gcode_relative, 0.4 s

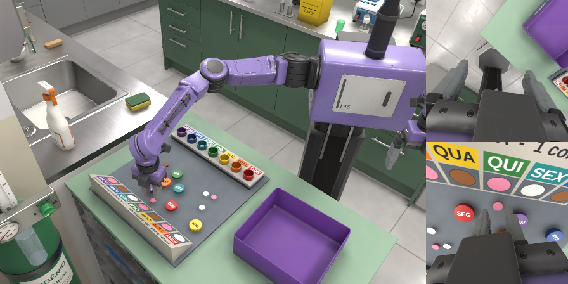R 485 -652 944, 0 0 -100, -19 -98 0, 27. L 487 44 1206, 0 0 -100, 0 -100 0, 94. Base. Camera 1192 -340 1845, -73 -12 -67, -17 98 1

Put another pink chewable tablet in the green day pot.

T1 G91 G1 X-0.8 Y-1.3 Z-12.3
